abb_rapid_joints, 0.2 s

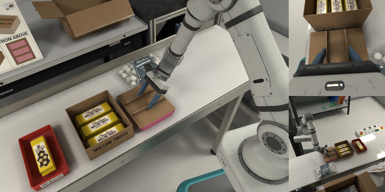R joints 72 39 117 -114 -45 -145, 344 -400 55, 61 18 -77, 28 -96 -1, 73. Torso joints 484. Base. Camera 485 198 784, -15 -64 -75, -96 28 -5
MoveAbsJ [71.6,39.4,117.2,-114.1,-44.5,-144.7], vmax, fine, tool0;
g_MoveTo 73.2;
Set_torso [484.3];
Set_base [0.0,0.0,0.0];

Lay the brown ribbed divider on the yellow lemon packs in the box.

MoveAbsJ [71.6,38.7,117.3,-114.7,-44.7,-144.0], vmax, fine, tool0;
g_MoveTo 69.5;
